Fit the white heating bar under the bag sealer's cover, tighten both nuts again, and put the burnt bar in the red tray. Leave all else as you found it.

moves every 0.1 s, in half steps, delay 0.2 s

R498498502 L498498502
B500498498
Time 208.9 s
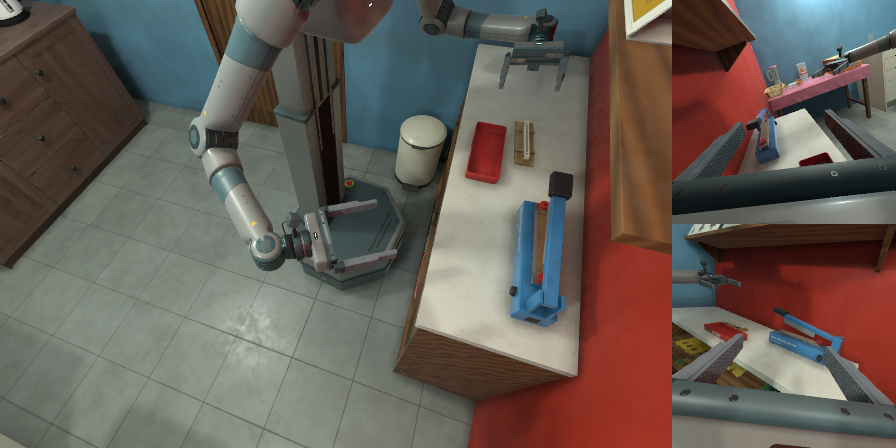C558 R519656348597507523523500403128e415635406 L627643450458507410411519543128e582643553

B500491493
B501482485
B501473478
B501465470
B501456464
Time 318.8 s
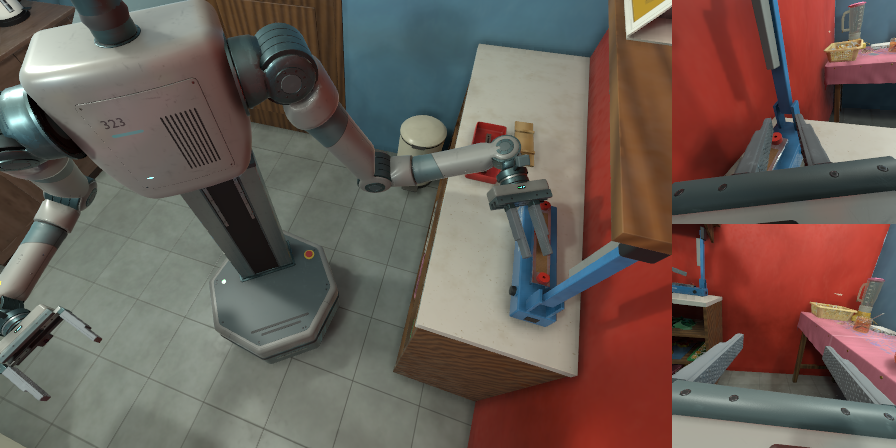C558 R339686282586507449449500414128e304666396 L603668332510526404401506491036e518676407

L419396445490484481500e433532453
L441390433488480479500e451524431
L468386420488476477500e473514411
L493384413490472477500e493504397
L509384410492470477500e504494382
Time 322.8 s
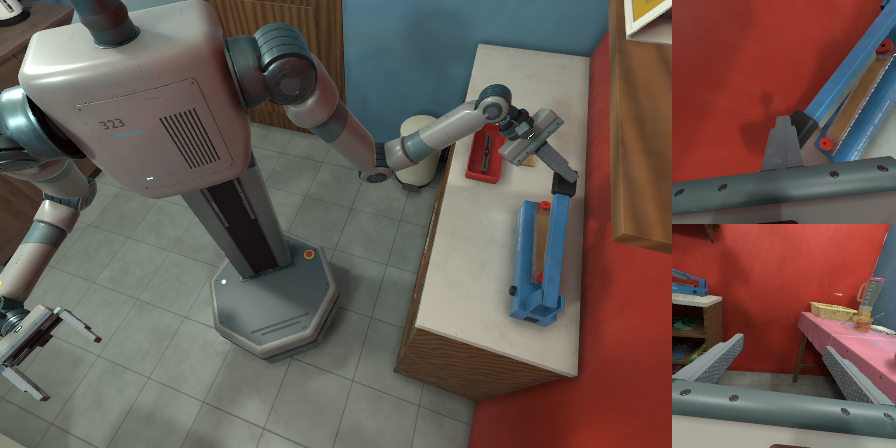C558 R339686282586507450449500414128e304666396 L633654375575549455434564460000e519674415

L505550515
L505554515505498509500
L505550513
L505540511
L503522506
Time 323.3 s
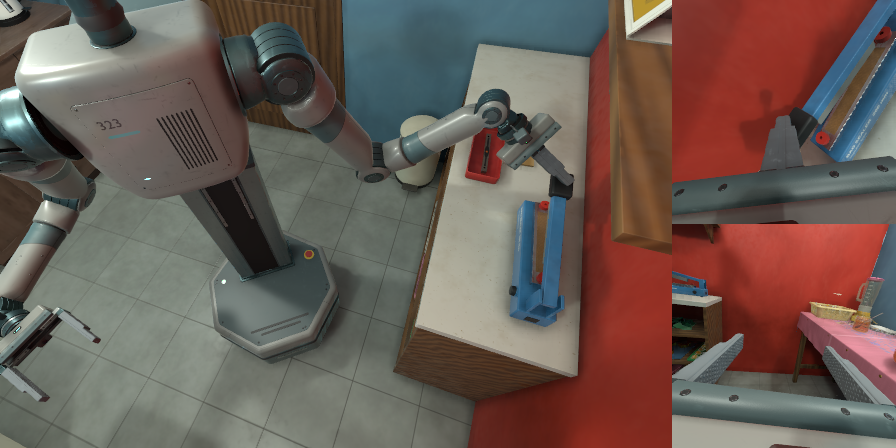C558 R338686281586507450449500414128e304666396 L634658376575551457434565462000e518675415

L502500500
L499472492
L495446485
L493446485e532480501
L493464491
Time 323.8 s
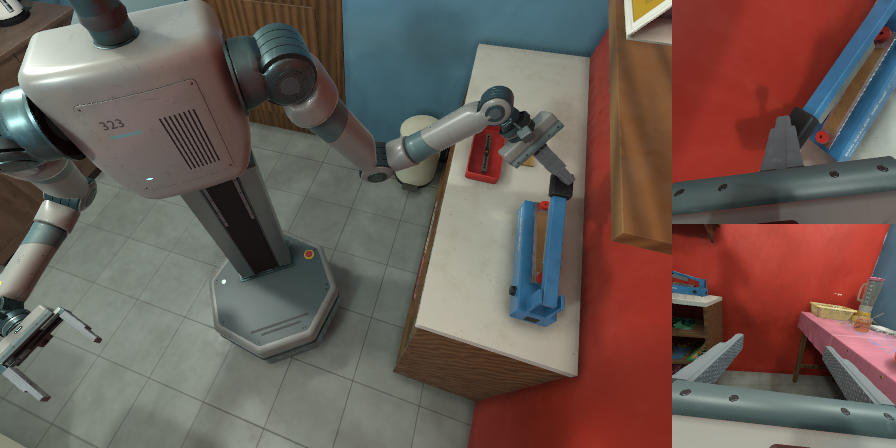C558 R339686281586507450449500414128e304666396 L634658376573554458432563463000e520674415

hold
hold
hold
hold
hold
L498498498
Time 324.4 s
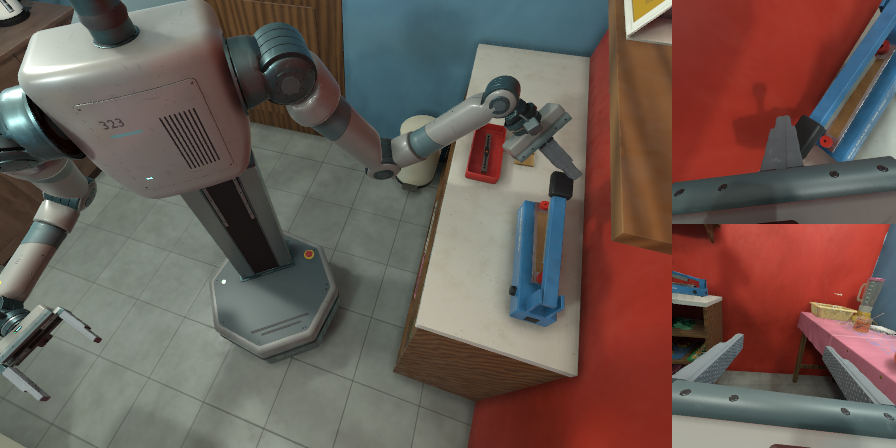C558 R339686281586507450449500414128e304666396 L633651374573555459432563463000e524671415

hold
hold
hold
L488472515500500498540
L473448531500500498540
L441436546500500500540
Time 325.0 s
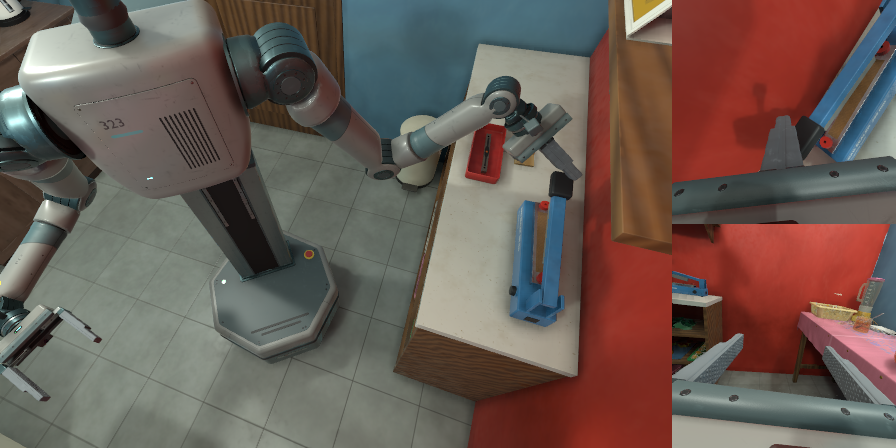C558 R339686281586507450449500414128e304666395 L633651374573555459432563463000e524671415

L410446553500500500521
L392458555e459510542
L388466553e453512541
L401472544e460508536
L420478534
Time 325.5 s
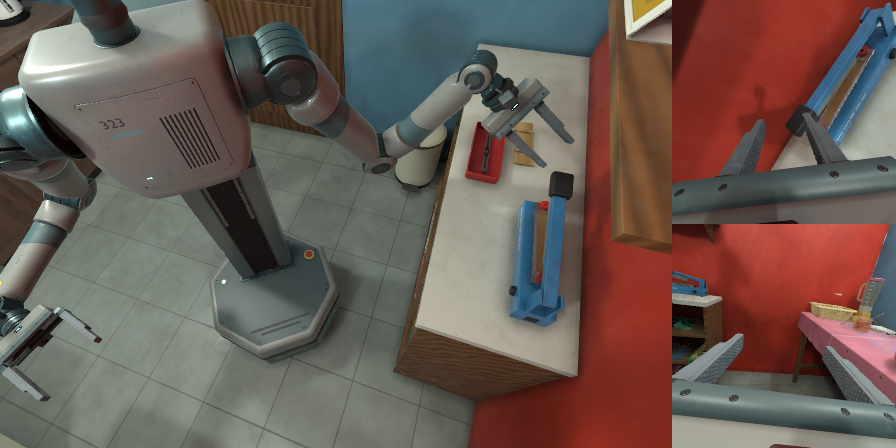C558 R339686281586507450449500414128e304666396 L617639384573554459432564463060e521671421

L452486521
hold
L494500501
hold
hold
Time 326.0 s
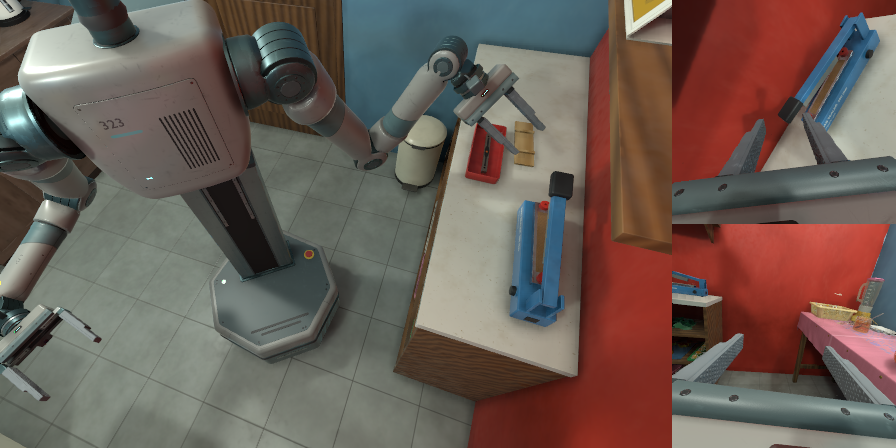C558 R339686282586507450449500414128e304666396 L604636390573554459432564463060e515673426

hold
hold
hold
hold
hold
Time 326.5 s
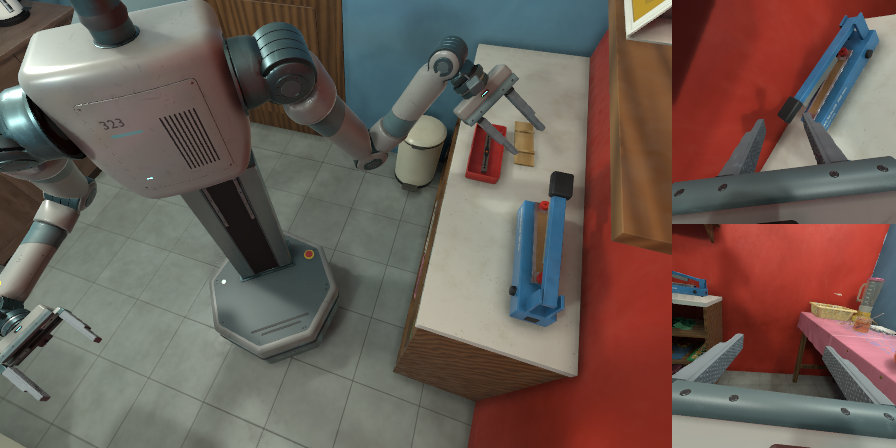C558 R339686282586507450449500414128e304666396 L604636390573555459432563463060e515673426

hold
hold
hold
hold
hold
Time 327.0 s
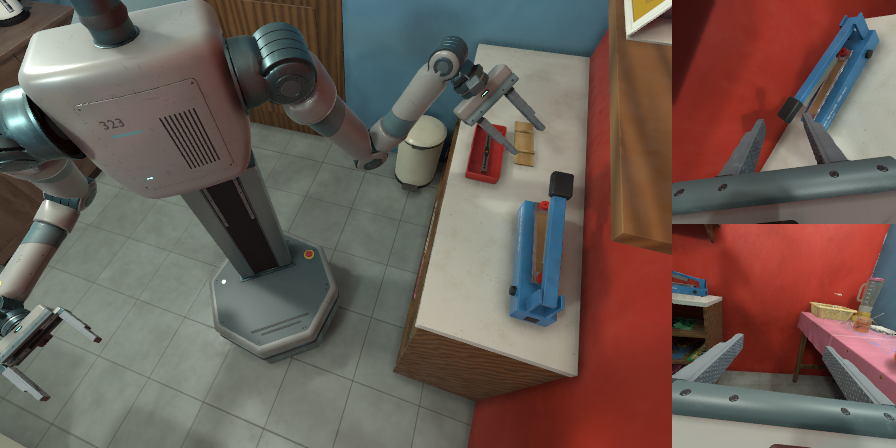C558 R339686282586507450449500414128e304666396 L604636390573555459432563463060e515673426

done
